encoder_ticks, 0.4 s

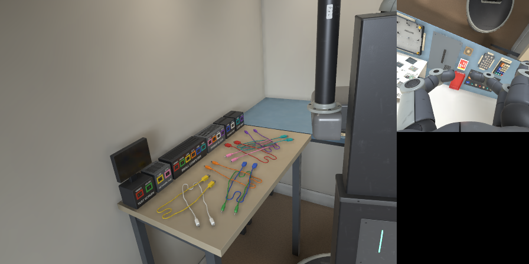R joints 83 12 45 107 -31 76 -146, 405 -323 413, 0 0 -100, 0 100 0, 30, tips 0 -28 158, 30 123 159, 0 25 160, -30 123 159. Torso joints 867. Base. Camera -892 217 653, 85 34 -40, 31 -94 -13
2988,2189,2555,3265,1695,2914,388,30,0,-28,158,30,123,159,0,25,160,-30,123,159,867,0,0,2048

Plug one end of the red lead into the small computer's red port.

2991,2186,2555,3267,1698,2913,385,30,0,-28,158,30,125,156,0,25,160,-30,125,156,867,34,0,2047
